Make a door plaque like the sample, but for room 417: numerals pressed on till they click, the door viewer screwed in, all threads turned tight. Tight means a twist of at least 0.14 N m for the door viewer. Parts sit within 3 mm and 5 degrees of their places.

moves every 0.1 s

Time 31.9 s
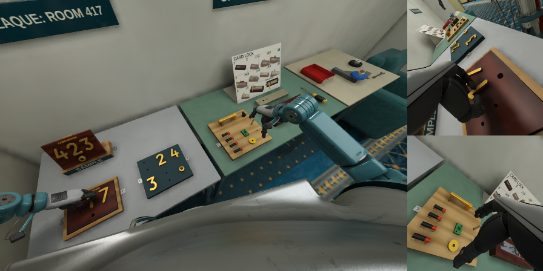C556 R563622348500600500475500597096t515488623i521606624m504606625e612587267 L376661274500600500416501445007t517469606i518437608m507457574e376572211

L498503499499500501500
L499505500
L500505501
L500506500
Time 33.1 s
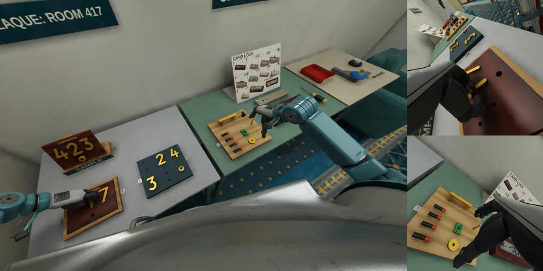C556 R563622348500600500475500597096t515488623i521606624m504606625e611587268 L375664275501600501416501445005t517469606i519441603m507457574e377576214

Li497491510
Li497491508
Li498492506
hold
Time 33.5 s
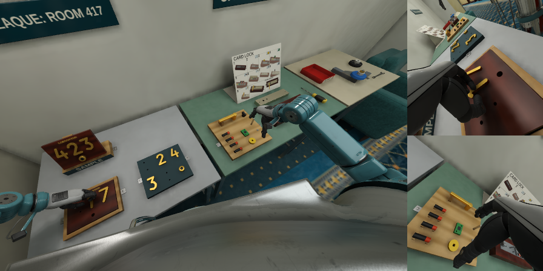C556 R563622348500600500475500597096t515488623i521606624m504606625e612587268 L376662275502600501416502446006t517469606i518439608m507457574e377575213

Li498491505
L501505501
L505499504i497490505
L511491508500501501500t500501500i497489505
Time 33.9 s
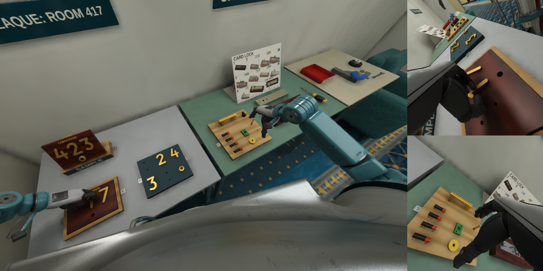C556 R563622348500600500475500597096t515488623i521606624m504606625e612587268 L376662276501600501416501445007t517469606i517437609m507456574e377574212

L522486516499502501500t500507500i497484502
L532483524499503501500t499510500i499493497
L540486529500503500500i500499495
L543489530500503500500i501503496
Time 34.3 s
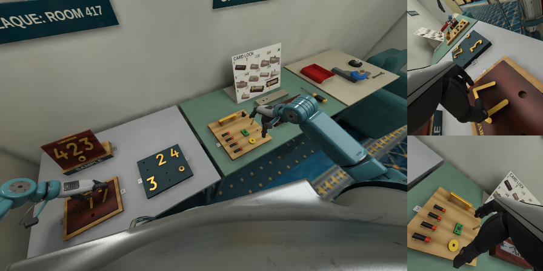C556 R563622348500600500475500597096t515488623i521606624m504606625e612587268 L388656284500600500414500449022t517478606i516424609m507456574e376573214

L544493531500503500500
L543494531500503500500
L543496531500503500500i500501500
L543497531500503500500e511514528
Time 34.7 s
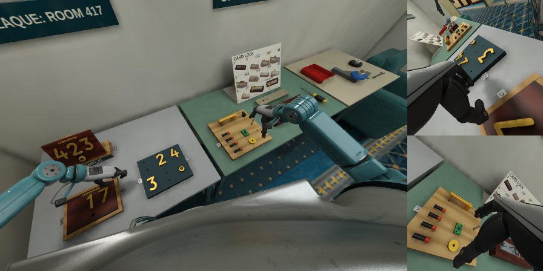C556 R563622348500600500475500597096t515488623i521606624m504606625e612587268 L406654297500600499412499452022t517479606i516426607m507456574e380579223

L544499531500503501500e514514530
L544499531500503501500e517514532
L544500531500503500500
L543501531500503500500
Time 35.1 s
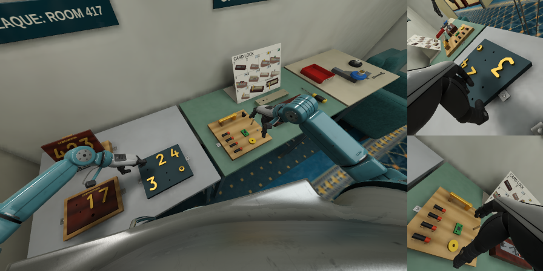C556 R563622348500600500475500597096t515488623i521606624m504606625e612587267 L422653308499600499410498456022t516479606i517427607m507456574e386585236

L543501531500503501500
L543502531500503501500
L543503531500503500500
L543504531500503500500
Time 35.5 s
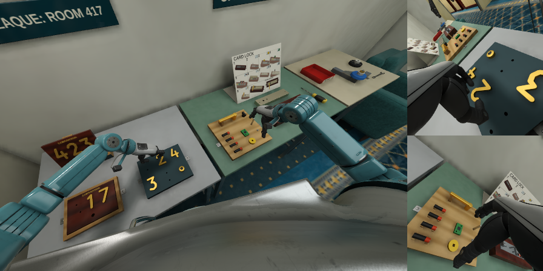C556 R563622348500600500475500597096t515488623i521606624m504606625e612587267 L442654323498600499408497460022t516479606i517427607m507456574e398589251

L543506530500503501500
L541508529500503501500
L533510523
L522510516501502500500
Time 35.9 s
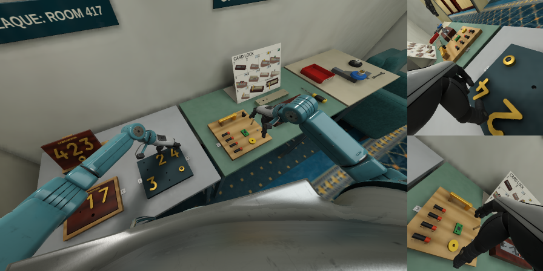C556 R563622348500600500475500597096t515488623i521606624m504606625e612587267 L458657334497600498407496464022t516479606i517427607m507456574e414590265

L511508508
hold
hold
hold
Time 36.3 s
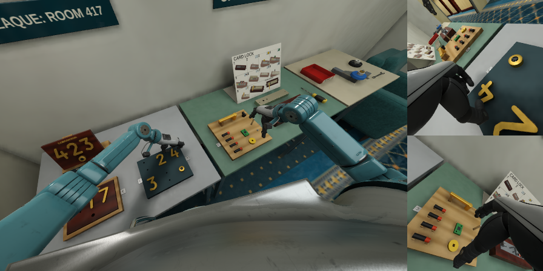C556 R563622348500600500475500597096t515488623i521606624m504606625e612587267 L461659336497600499406497465022t516479606i517427607m507456574e418590267

hold
L500506499
L500512498
L500514498
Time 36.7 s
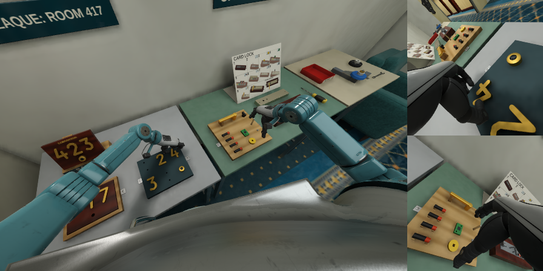C556 R563622348500600500475500597096t515488623i521606624m504606625e612587267 L461662336497600499406497465022t516479606i517427607m507456574e419591267

L500511499
L500508500
L500506500
hold
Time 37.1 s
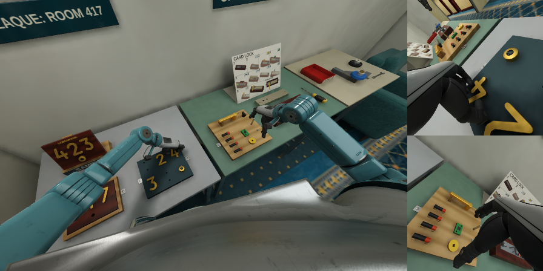C556 R563622348500600500475500597096t515488623i521606624m504606625e612587267 L461665336497600499406497465022t516479606i517427607m507456574e421591267

hold
Lt500497500i500502501
Lt501495500i501504501
Li501505500
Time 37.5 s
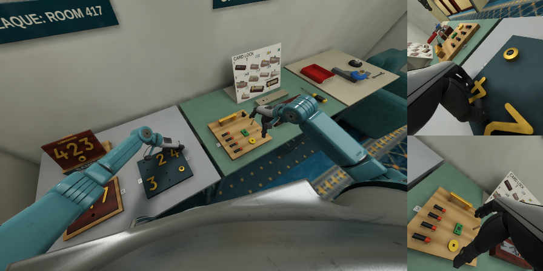C556 R563622348500600500475500597096t515488623i521606624m504606625e612587267 L461665336497600499406497465018t517476606i517430608m507456574e421591267

Li500505500
Lt499503500i500505500
Li500505500
Lt500500499i500501500
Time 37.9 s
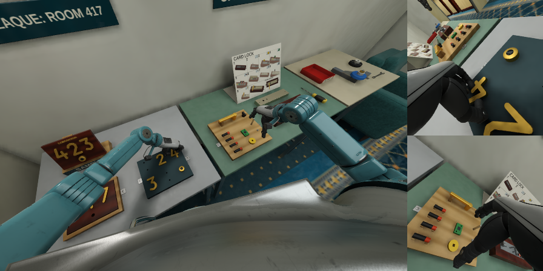C556 R563622348500600500475500597096t515488623i521606624m504606625e612587267 L461666336497600499406497465016t517477607i517435608m507456574e421591267

Lt501494498i501503498m500500498
Lt501490498i501506497m500500497
Lt500491498i501508497m500500497
Lt501490497i502510496m500500497
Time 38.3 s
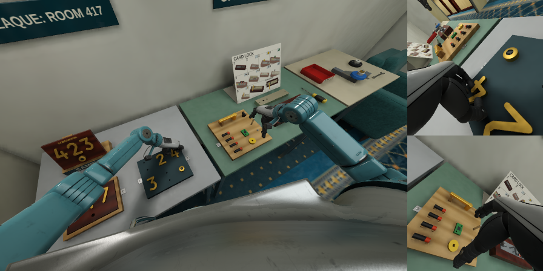C556 R563622348500600500475500597096t515488623i521606624m504606625e612587268 L461666336497600499406497465013t517474606i518435607m507456571e421591267

L500498500m500500497
L500496500m500500497
L500492500i502511495m500500497
L500489500
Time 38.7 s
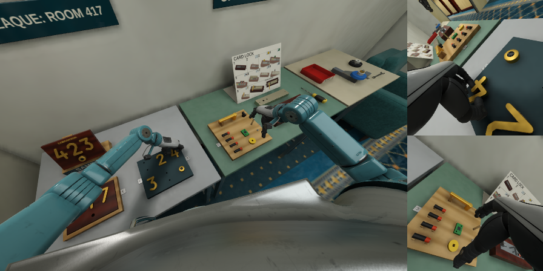C556 R563622348500600500475500597096t515488623i521606624m504606625e612587267 L461663335497600499406497465013t517473607i518435608m507456567e420591267

L500485500m500500497
L500483500
L500488500
Lt500491496m500499498
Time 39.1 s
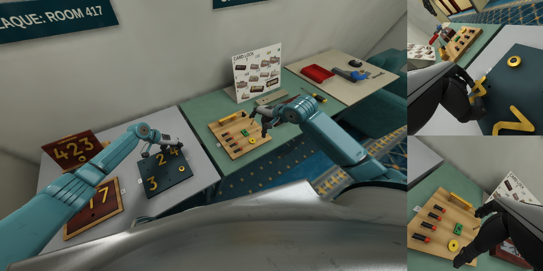C556 R563622348500600500475500597096t515488623i521606624m504606625e612587267 L461658335497600499406497465013t518473607i518435608m507456565e417590266

hold
hold
L492495495
L483491489
L469491480
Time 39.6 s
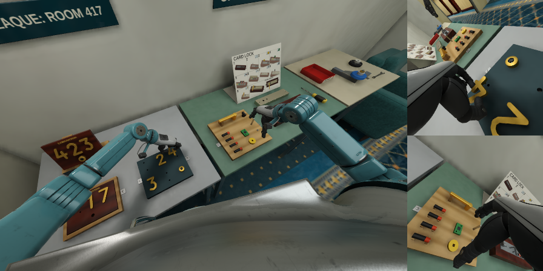C556 R563622348500600500475500597096t515488623i521606624m504606625e612587267 L458656333497600499406497465013t517473607i518435608m507455563e413590263

L460493472e462497472
L454495469e460494468
L453496468
L453497468
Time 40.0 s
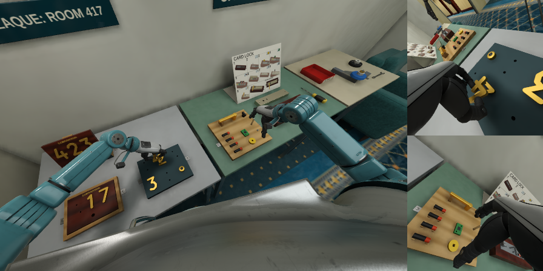C556 R563622348500600500475500597096t515488623i521606624m504606625e612587267 L440654321497600499406497465013t517473607i518435608m507455563e397589251

L453497468
L453498468
L453498468499501500500
L453499468
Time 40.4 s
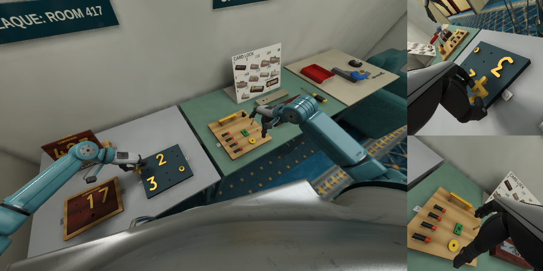C556 R563622348500600500475500597096t515488623i521606624m504606625e612587267 L421653308497600499406497465013t517473607i518435608m507455563e386584237

L453500468
L453500467499500499500
L453500467
L453501468
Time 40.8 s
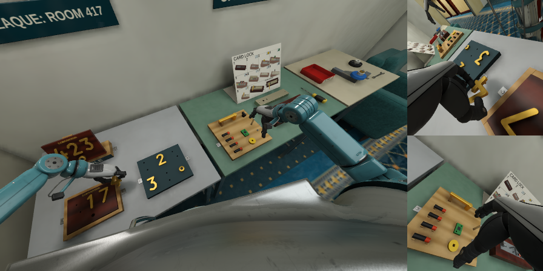C556 R563622348500600500475500597096t515488623i521606624m504606625e612587267 L401653295498600498406498466013t517473607i518435608m507455563e379578225

L453502468
L453503468
L453504468
L454505469e495490491
